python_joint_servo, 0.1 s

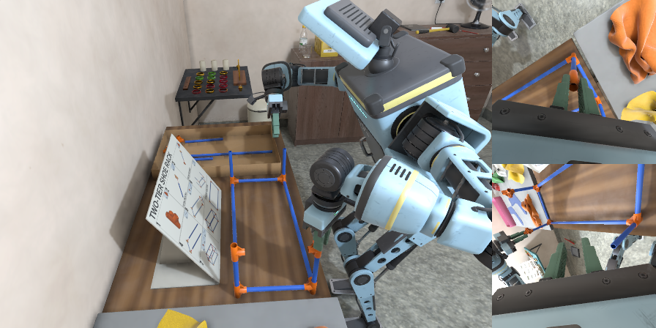R joints 102 46 -65 123 -81 63 -107, 421 -51 243, 1 71 -70, 0 -70 -71, 26. L joints 144 89 -107 127 -85 96 -4, 362 417 197, 1 0 -100, 67 74 1, 15. Torso joints 391. Base. Camera 533 934 770, 0 -83 -55, -100 3 -3
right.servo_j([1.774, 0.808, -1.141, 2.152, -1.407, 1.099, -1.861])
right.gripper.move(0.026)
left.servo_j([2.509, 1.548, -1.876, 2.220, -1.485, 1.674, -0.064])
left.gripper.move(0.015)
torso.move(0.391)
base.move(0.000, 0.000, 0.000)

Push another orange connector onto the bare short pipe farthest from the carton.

left.servo_j([2.508, 1.552, -1.876, 2.221, -1.487, 1.673, -0.066])
left.gripper.move(0.025)
